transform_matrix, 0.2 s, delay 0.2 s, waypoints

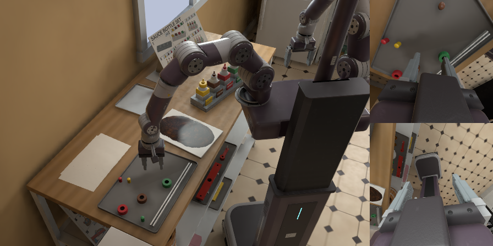R 334 -100 262, 0 0 -100, 0 -100 0, 94. L -53 584 94, 0 -1 -100, -7 -100 1, 52. Base. Camera -969 576 1165, 73 -9 -68, -12 -99 0
right matrix: 1.000 0.000 -0.001 0.334 0.000 -1.000 -0.001 -0.100 -0.001 0.001 -1.000 0.262; gripper: 0.094
left matrix: 0.997 -0.073 0.001 -0.053 -0.073 -0.997 -0.013 0.584 0.001 0.013 -1.000 0.094; gripper: 0.052
base: 0.000 0.000 0.000

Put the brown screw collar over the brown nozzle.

left matrix: 0.945 0.326 -0.010 -0.137 0.326 -0.946 -0.004 0.631 -0.010 0.001 -1.000 0.060
